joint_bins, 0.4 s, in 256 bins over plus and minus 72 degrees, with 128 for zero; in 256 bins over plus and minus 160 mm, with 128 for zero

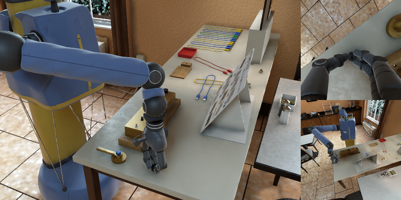R joints 116 27 -120 91 -72 22 -7, 843 -171 31, 0 -1 -100, -93 36 0, 12, tips 0 -18 176, 15 16 178, -15 17 177. Torso joints 485. Base. Camera 1390 -781 816, -58 63 -52, 74 67 -1

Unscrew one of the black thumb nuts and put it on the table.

126 128 128 127 129 127 130 1 128 126 129 128 128 128 128 130 129 128 128 128 128
